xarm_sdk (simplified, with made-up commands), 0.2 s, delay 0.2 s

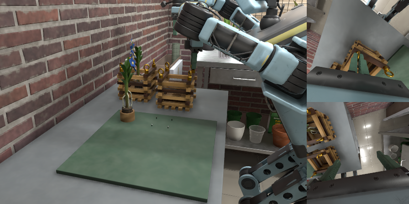R 533 -284 287, 0 0 -100, 0 -100 0, 110. L 411 -68 163, 0 0 -100, -33 94 0, 6. Base. Camera 253 1066 433, 27 -89 -36, -96 -29 0
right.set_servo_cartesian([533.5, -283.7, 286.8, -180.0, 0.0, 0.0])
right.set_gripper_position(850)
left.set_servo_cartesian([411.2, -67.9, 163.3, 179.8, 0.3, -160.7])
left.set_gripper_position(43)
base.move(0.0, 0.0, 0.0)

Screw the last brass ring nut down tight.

right.set_servo_cartesian([533.6, -283.8, 286.7, -180.0, 0.0, 0.0])
left.set_servo_cartesian([411.2, -68.0, 155.3, 179.5, 0.0, -213.6])
left.set_gripper_position(0)
base.move(0.0, -0.1, 0.0)
